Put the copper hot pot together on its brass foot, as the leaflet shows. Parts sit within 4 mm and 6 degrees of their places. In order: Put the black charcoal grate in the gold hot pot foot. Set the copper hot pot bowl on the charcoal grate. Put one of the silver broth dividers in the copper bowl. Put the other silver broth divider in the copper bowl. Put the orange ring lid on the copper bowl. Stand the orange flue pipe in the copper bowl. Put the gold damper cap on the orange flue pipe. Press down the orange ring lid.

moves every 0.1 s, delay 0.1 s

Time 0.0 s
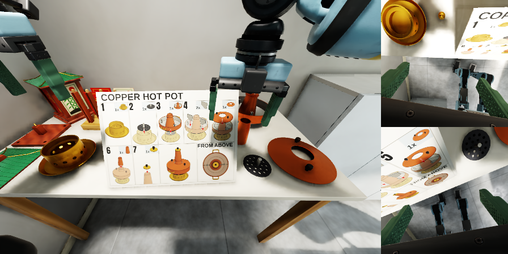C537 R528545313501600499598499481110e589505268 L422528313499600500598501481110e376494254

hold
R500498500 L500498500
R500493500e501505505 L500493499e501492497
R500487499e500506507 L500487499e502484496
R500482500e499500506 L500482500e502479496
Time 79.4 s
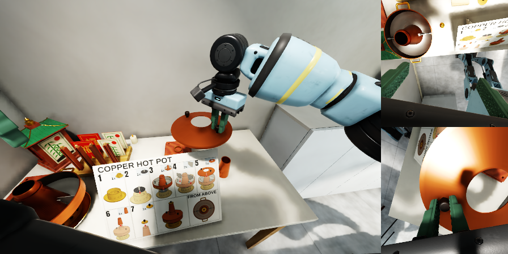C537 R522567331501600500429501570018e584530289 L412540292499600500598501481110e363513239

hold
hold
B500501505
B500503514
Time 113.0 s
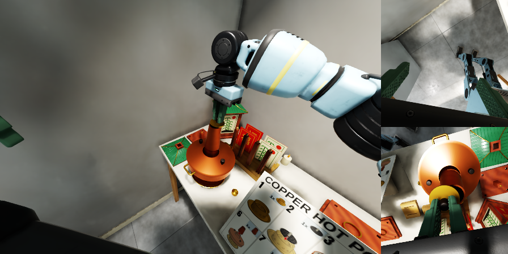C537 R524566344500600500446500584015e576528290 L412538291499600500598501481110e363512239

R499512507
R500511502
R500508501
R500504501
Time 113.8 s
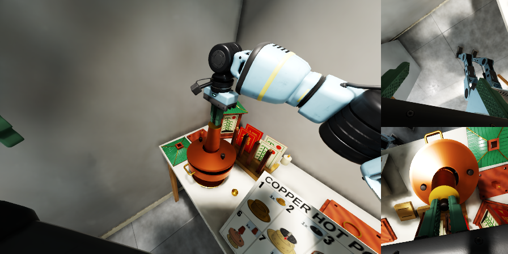C537 R523572347500600500446500584015e574531291 L412539291499600500598501481110e363512239

hold
hold
R500500500500500500517
hold
hold
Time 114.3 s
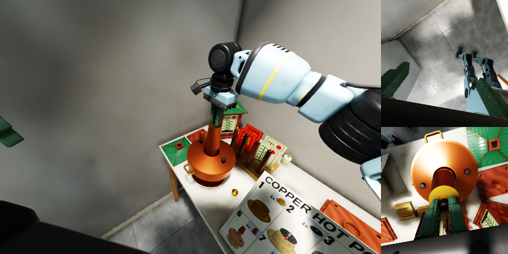C537 R523572347500600500446500584024e574531291 L412538291499600500598501481110e363512239

hold
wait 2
R500496499
R501492499500500500497
R504485500500498500500
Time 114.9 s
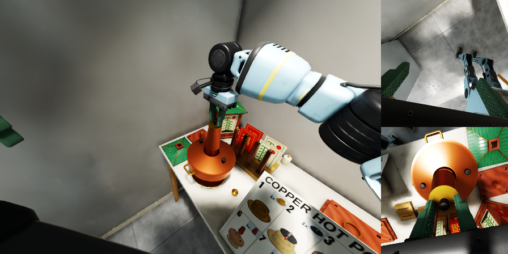C537 R523571347500600500446500584032e574531291 L412538291499600500598501481110e363512239

R509481502500496500489
R519483504500493500500
R530489506500490500490
R541499508500486500500
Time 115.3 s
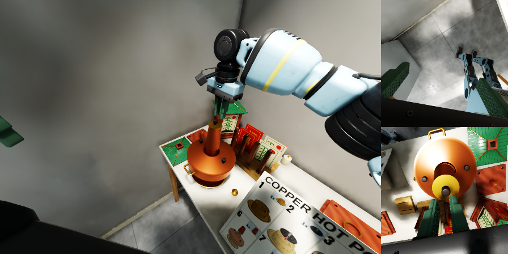C537 R528564348500600500440500580018e575528290 L412538291499600500598501481110e363512239

R549509510500483500494e528505494
R551516510500482500500e529507493
R550517510501482500500
R545516509501483499500
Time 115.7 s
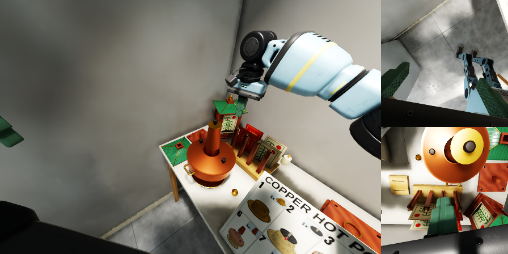C537 R548567352500600500423500564000e586530288 L412538291499600500598501481110e363513238

R538514507500486499500
R526509505500490500500
R516506504500494500500
R508502502
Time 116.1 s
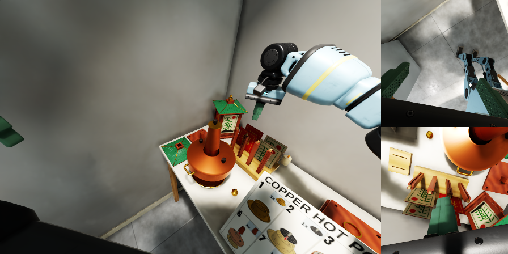C537 R564573356500600500411500546000e593534286 L412538291499600500598501481110e363513239

R502501500500499500500
hold
hold
hold
